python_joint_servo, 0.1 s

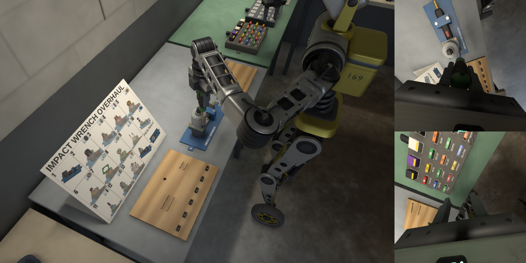R joints 103 93 -100 115 -90 93 -107, 329 -430 190, 0 0 -100, -77 -64 0, 46. L joints 102 71 -90 113 -81 99 99, 384 317 248, -1 -1 -100, -83 56 0, 32. Torso joints 481. Base. Camera 126 927 911, 26 -56 -79, -91 -42 0
right.servo_j([1.799, 1.623, -1.743, 2.012, -1.562, 1.624, -1.873])
right.gripper.move(0.046)
left.servo_j([1.775, 1.243, -1.564, 1.975, -1.417, 1.724, 1.722])
left.gripper.move(0.032)
torso.move(0.481)
base.move(0.000, 0.000, 0.000)

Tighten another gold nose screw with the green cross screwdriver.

left.servo_j([1.763, 1.248, -1.563, 1.980, -1.425, 1.715, 1.891])
left.gripper.move(0.000)
